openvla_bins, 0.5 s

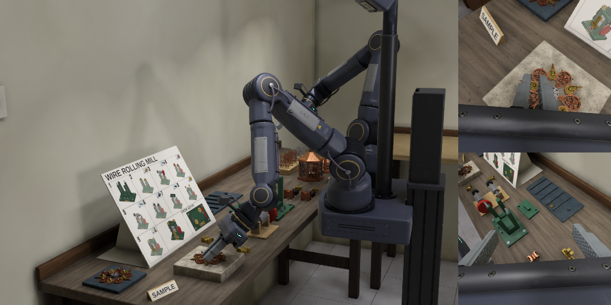R 232 -100 2201, -64 71 -30, -50 -9 86, 110. L -58 285 1548, -70 72 3, -20 -23 95, 12. Camera 670, -2 -98 -22

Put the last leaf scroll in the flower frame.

128 128 128 128 128 128 255 120 91 153 128 144 130 27
